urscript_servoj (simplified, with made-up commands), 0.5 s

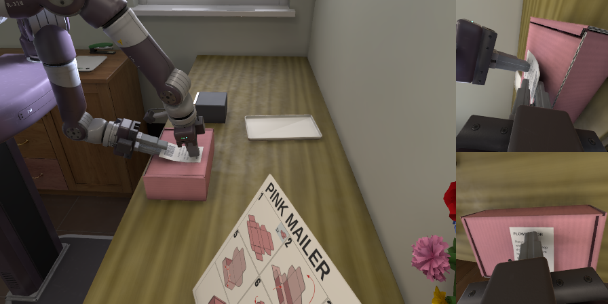R joints -13 47 23 77 31 27 -19, 524 -26 875, 10 26 -96, 11 -96 -25, 0. L joints -55 51 40 95 59 -72 -87, 437 -26 882, 93 10 -35, -35 -1 -94, 12. Torso joints 747. Base. Camera 669 -759 1383, -6 82 -57, 100 6 -1
right: servoj([-0.2332, 0.8268, 0.4019, 1.3423, 0.5396, 0.4677, -0.3318])
right: rq_move(255)
left: servoj([-0.9531, 0.8889, 0.6973, 1.6534, 1.0255, -1.2646, -1.5111])
left: rq_move(222)
set_torso([0.747])
set_base([0.000, 0.000, 0.0000])

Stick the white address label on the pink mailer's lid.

right: servoj([-0.2334, 0.8425, 0.3754, 1.3593, 0.5442, 0.4624, -0.3365])
left: servoj([-0.9540, 0.7086, 0.8230, 1.7541, 1.0041, -1.1975, -1.4739])
set_torso([0.746])
set_base([0.000, 0.000, 0.0001])
